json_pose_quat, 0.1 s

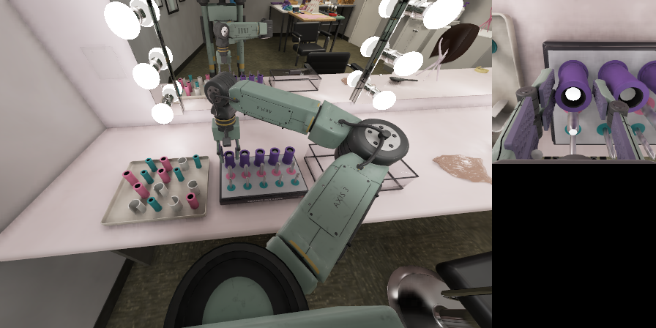R 666 12 95, 0 0 -100, 0 -100 0, 44. Base. Head -6 49. Camera 234 -8 534, 66 -7 -75, -10 -100 0
{"arm": {"position": [0.666, 0.012, 0.095], "rotation": [0.002, 1.000, 0.001, 0.000], "gripper": 0.044}, "base": [0.000, 0.000, 0.000], "head": [-0.099, 0.851]}

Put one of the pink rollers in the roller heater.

{"arm": {"position": [0.666, 0.012, 0.102], "rotation": [0.002, 1.000, 0.001, 0.001]}}
